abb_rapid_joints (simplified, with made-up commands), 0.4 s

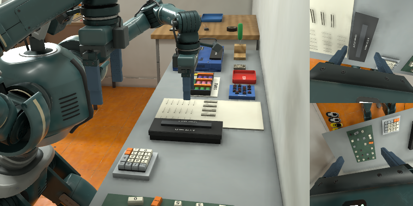R joints 160 52 -117 102 -44 112 -131, 319 -265 327, 0 0 -100, 0 100 0, 110. L joints 121 42 -102 107 -66 92 63, 415 165 155, 1 0 -100, 1 -100 0, 80. Torso joints 264. Base. Camera 564 -907 577, -21 89 -39, 98 22 -4
T_ROB_R: MoveAbsJ [160.0,51.7,-117.0,101.6,-43.6,112.0,-131.1], v10, fine, tool0;
T_ROB_R: g_MoveTo 110.0;
T_ROB_L: MoveAbsJ [121.2,42.1,-101.9,106.7,-65.9,92.5,63.4], v10, fine, tool0;
T_ROB_L: g_MoveTo 79.8;
Set_torso [263.8];
Set_base [0.0,0.0,0.0];

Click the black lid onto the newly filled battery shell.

Stop;
